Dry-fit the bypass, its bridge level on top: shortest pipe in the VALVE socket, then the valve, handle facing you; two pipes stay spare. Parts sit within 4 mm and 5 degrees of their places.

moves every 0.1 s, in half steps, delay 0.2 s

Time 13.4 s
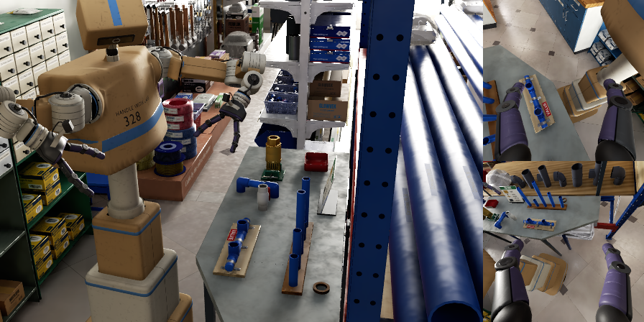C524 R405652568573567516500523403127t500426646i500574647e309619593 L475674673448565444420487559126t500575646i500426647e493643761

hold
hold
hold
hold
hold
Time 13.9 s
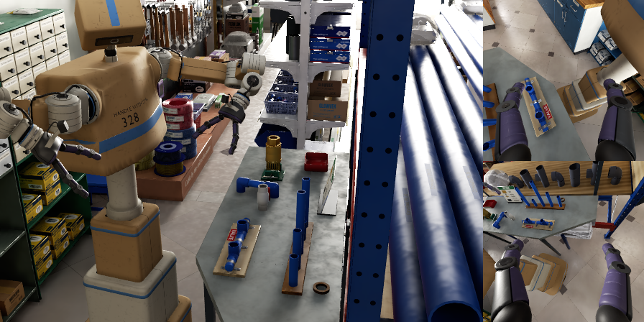C524 R403651567573567515500522403127t500426646i500574647e308619592 L474674672448564444421487559126t500575646i500426647e493643758

hold
L499498504498500499500t500499500i500501500
L499502504496506492500t500488500i500512500e502488504
L502508504493514484500i500512500e502480507
L505514507486524470500t500489500i500511500e503468515
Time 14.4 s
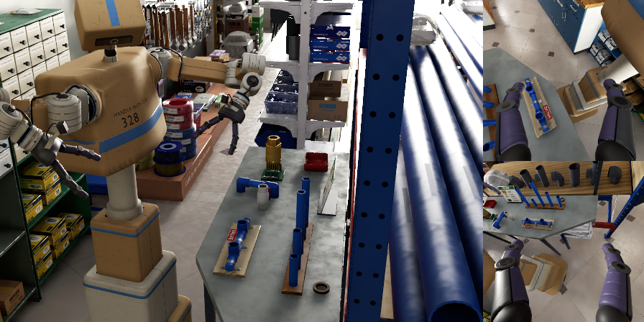C524 R403651566573567515500523403127t500426646i500574647e308619592 L474674671448565444421487559126t500574646i500426647e493643758

L508522509479534459500t500493500i500511500e502464520
L510526510474538453500t500494500i500511500e502474520
L510528510472540449500t500495500i500511500e500486518
L510528510474542447500t500494500i500511500
L511530512475544446500t500493500i500511500
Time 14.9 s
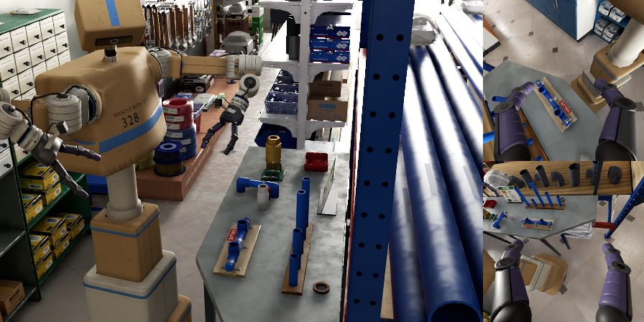C524 R403651566573567515500523403127t500426646i500574647e308619592 L476679672455571446438518576097t500558647i500445647e494636762

L514530511478544448500t500492500i500511500
L517532511481546448500t500492500i500511500
L520530511482546446500t500492500i500510500
L521532512484548448500t500492500i500505500
L524530512486550447500t500492500i500504500
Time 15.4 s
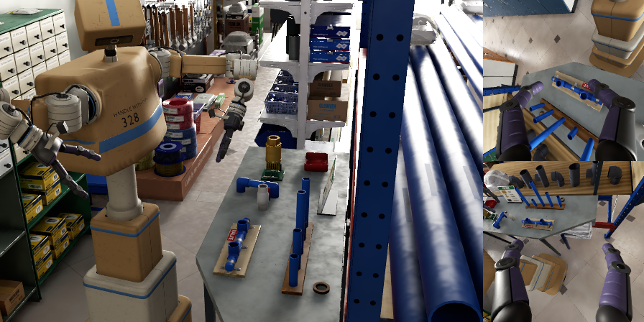C524 R403651566573567515500523403127t500426646i500574647e308619591 L480688674468578446488554584071t500548646i500460647e493636766

L527530512489550447500t500490500
L528530513492550447500t500492499i500516497
L528530510494550448500t500496500i500501500
L529528509494550448500t500499500i500498500
L531526507496552448500
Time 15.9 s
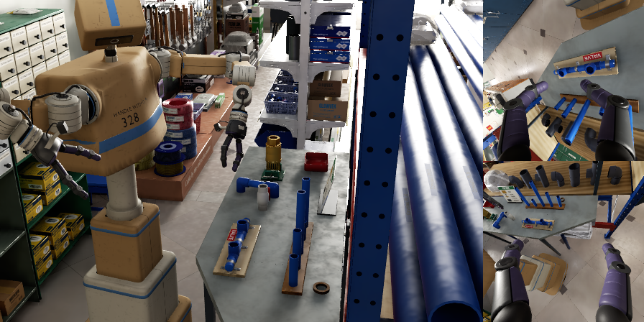C524 R403651566573567515500523403127t500426646i500574647e308619591 L487697677483583447549553569049t500535646i500469647e492636767

L533524507499550448500
L535524505501552449500
L536524504504552449500
L538524501505552450500
L540526499508554450500
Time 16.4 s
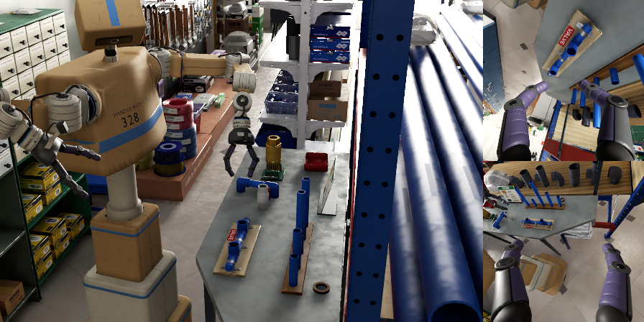C524 R403651566573567515500523403127t500426646i500574647e308619592 L497705678498587450592521533050t500534646i500467647e493637766

L540526499509554451500
L539524496512552451500
L542524493515554450500
L543524492518554453500
L543524492520552454500
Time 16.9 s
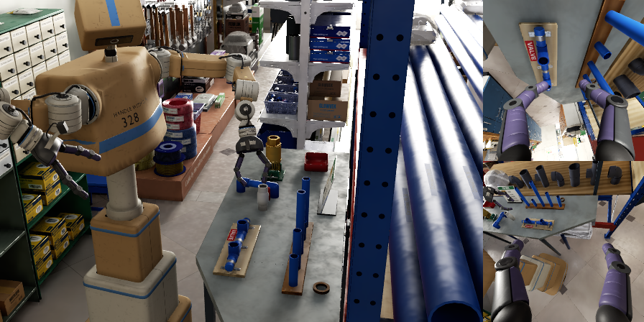C524 R403651566573567515500523403127t500426646i500574647e308619592 L508712677514588454597478486050t500534646i500467647e493638762

L543524489523552454500
L541524487524552455500
L543524486527552455500
L544524484528550456500
L541526482530550457500e497496441
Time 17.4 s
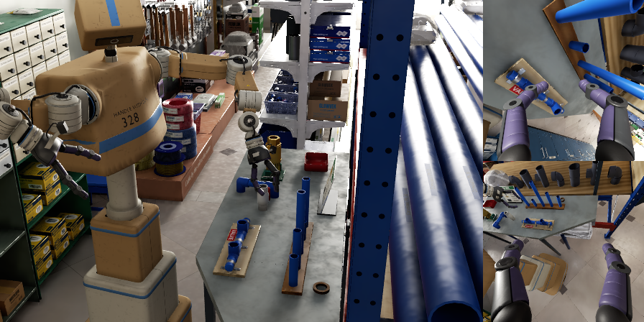C524 R403651566573567515500523403127t500426646i500574647e308619592 L520719674529587461563451439050t500534646i500467647e494637753

L539526481532548459500e496494439
L541528479533548457500
L541530479534548458500
L538530479534548458500
L535530480535546461500e481532448
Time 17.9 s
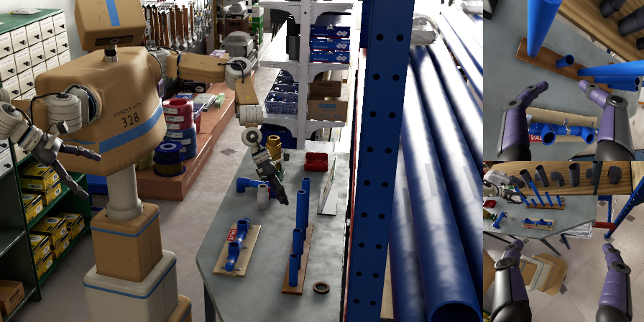C524 R403651566573567515500523403127t500426646i500574647e308619592 L532726669546583468509460409050t500534646i500467647e493637738

L531526481532540464500e481544463
L523524485525534469500e483540470
L515516491518524478500e487528479
L509508495510514488500e490518487
L504502498505506494500e494510492
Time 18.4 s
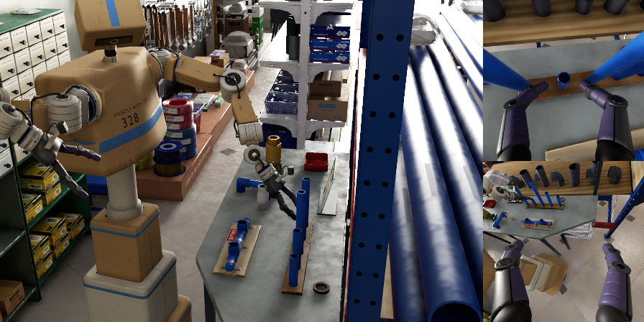C524 R403651566573567515500523403127t500426646i500574647e308619592 L541734663560575471464493407050t500534646i500467647e489645726

hold
hold
hold
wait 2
L496494505
hold
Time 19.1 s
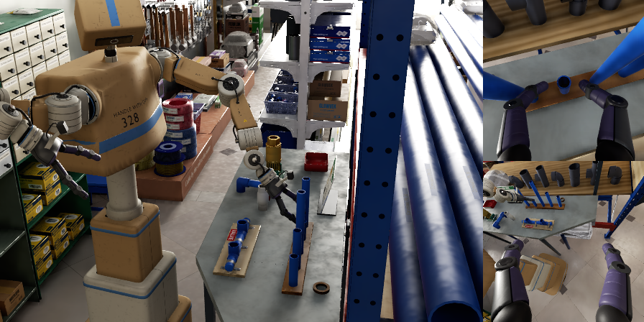C524 R403651566573567515500523403127t500426646i500574647e308619592 L543736662562573471458500409050t500534646i500467647e488647724

hold
L499498504
hold
L500500503t500495500i500505500
L501514498
L505530497t500494500i500505500e484540494
L508536496t500494500i500505500
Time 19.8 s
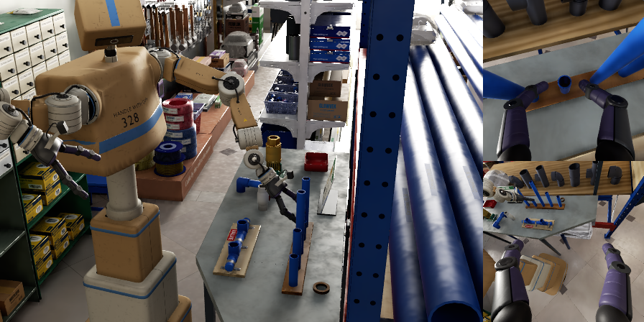C524 R403651566573567515500523403127t500426646i500574647e308619592 L543735663562573471458500409048t500533646i500468647e488647725

L508532499t500494500i500505500
L504518498t500494500i500505500
Lt500494500i500505500
Lt500494500i500505500
Lt500494500i500505500
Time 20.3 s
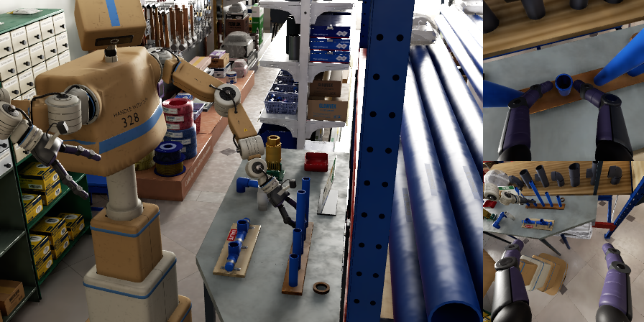C524 R403651566573567515500523403127t500426646i500574647e308619592 L545743661562573471458500409031t500523646i500476647e484655722

Lt500499500i500501500
Lt500493497i500511496
Lt500486494i500522491
Lt500480491i500529487
hold
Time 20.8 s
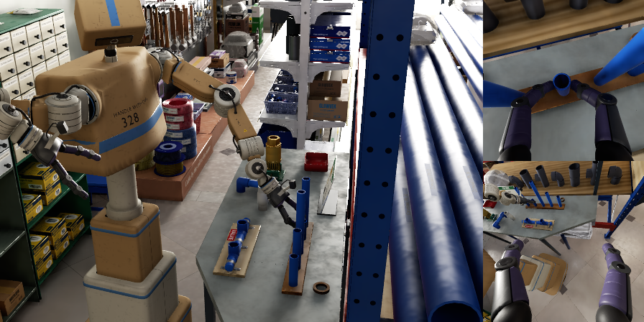C524 R403651566573567515500523403127t500426646i500574647e308619592 L545743661562573471458500409023t500519647i500479647e484655722

hold
L497484503t500477489i500533483
L497466503t500467480i500547469
L497440503t500465478i500549466
L490420502500502500500t500465478i500550465
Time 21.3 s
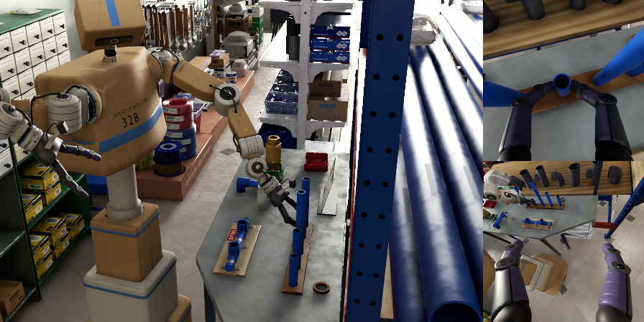C524 R403651566573567515500523403127t500426646i500574647e308619592 L545741661563573471458500409020t500517646i500480646e484655722

L462420499500508500500
L430430500500514500500t500466479
L409448503500518500500
L403466508500516500500
L399480513500514500500
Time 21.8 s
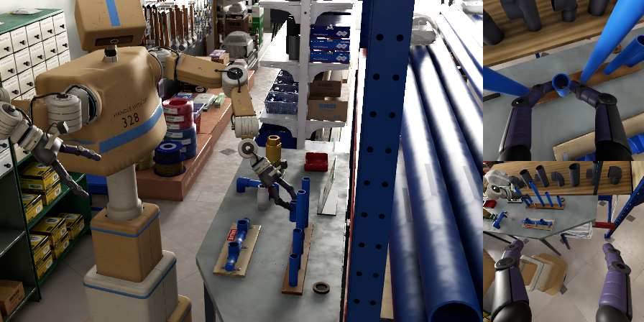C524 R403651566573567515500523403127t500426646i500574647e308619592 L535724661561572467452500412019t500516645i500480646e491641729

L399490515500514500500
L397502519502514501500
L400514521502512501500
L415524521500512500500
L435530519500512497500
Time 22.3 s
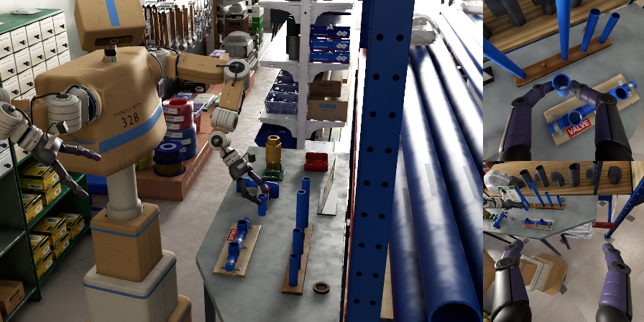C524 R403651566573567515500523403127t500426646i500574647e308619592 L509721664556572459441500419019t500516645i500480646e493637734

L456528516500510497500
L474516512500506500500
L486506507
L495500503
hold
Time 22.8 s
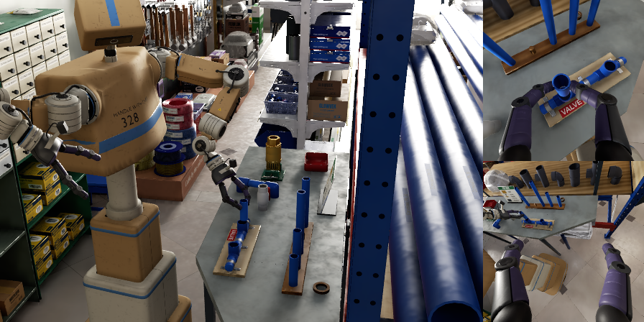C524 R403651566573567515500523403127t500426646i500574647e308619591 L496728667553572455435501424019t500516645i500480646e492642734

hold
L497500503
L495504503
L495508503
L497508503
L497508503
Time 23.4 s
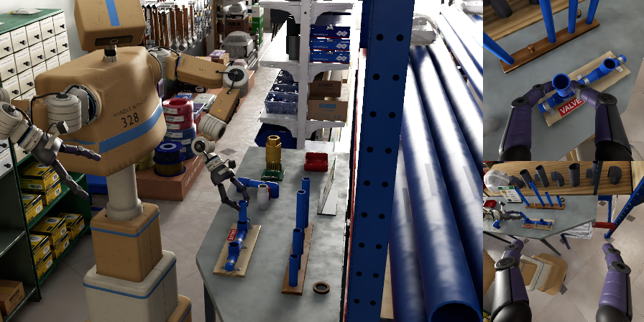C524 R403651566573567515500523403127t500426646i500574647e308619592 L495729667553572455435501424019t500516645i500480646e492642734

L499508502
L499510502
L499510504
L499512504
L499514502500502500500
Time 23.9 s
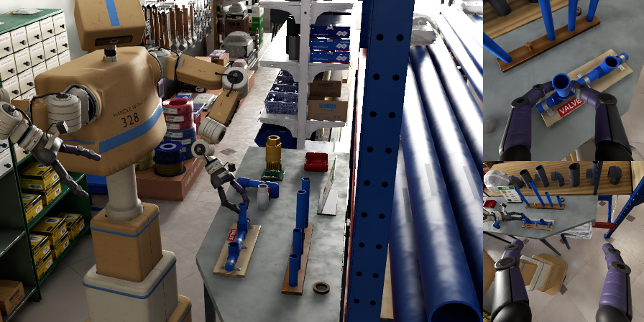C524 R403651566573567515500523403127t500426646i500574647e308619592 L495731667553572455435501424019t500516645i500480646e491643733

L497516503
L497516503e499512502
L500496503e500500503
L500492503e498496499
hold
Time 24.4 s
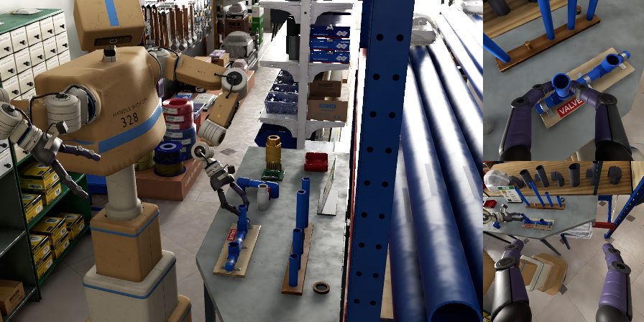C524 R403651566573567515500523403127t500426646i500574647e308619591 L495733667553571454434501425019t500516645i500480646e491644732

Lt500467480i500550464
hold
hold
L496498505
L495502503
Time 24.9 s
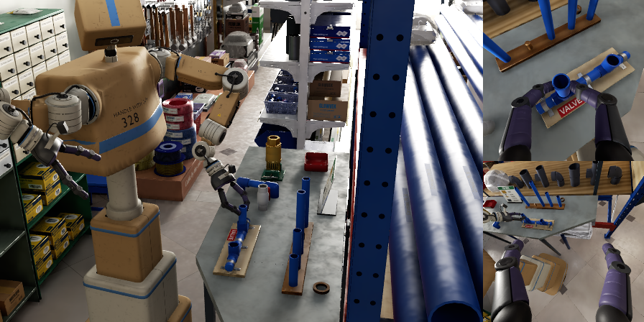C524 R403651566573567515500523403127t500426646i500574647e308619592 L495733667553572455434501425019t500516645i500480646e491644732

L495504503
L495508503
L495512503
L495514503e497512500
L496518505e496518505
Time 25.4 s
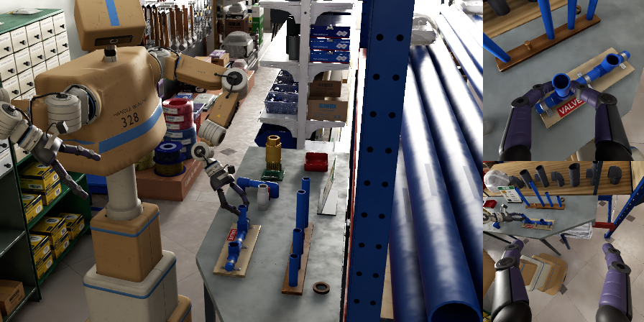C524 R403651566573567515500523403127t500426646i500574647e308619592 L495733667554571454434501425019t500515645i500480646e491644732

L496520505e496520507
L497520503e496518505
L496518505e497510497
L496518505
L496520505
